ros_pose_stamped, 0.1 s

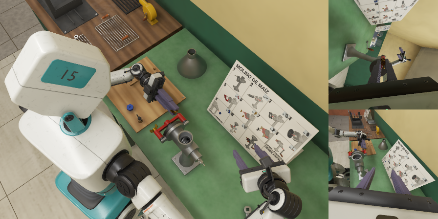R 341 -468 1156, 49 59 -64, 77 -64 0, 60. L 390 -126 999, -25 -97 1, 49 -12 87, 17. Base. Camera -42 -536 2096, 33 36 -88, 62 -78 -9
right_pose: {position: {x: 0.3409, y: -0.4675, z: 1.1564}, orientation: {x: -0.821, y: -0.384, z: -0.382, w: 0.181}}
right_gripper: {position: 0.0600}
left_pose: {position: {x: 0.3896, y: -0.1257, z: 0.9993}, orientation: {x: 0.698, y: 0.096, z: -0.267, w: 0.657}}
left_gripper: {position: 0.0167}
base: {forward: 0.0000, left: 0.0000, turn_left: 0.000}

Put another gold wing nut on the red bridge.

left_pose: {position: {x: 0.3883, y: -0.1305, z: 0.9987}, orientation: {x: 0.698, y: 0.097, z: -0.267, w: 0.657}}
left_gripper: {position: 0.0000}
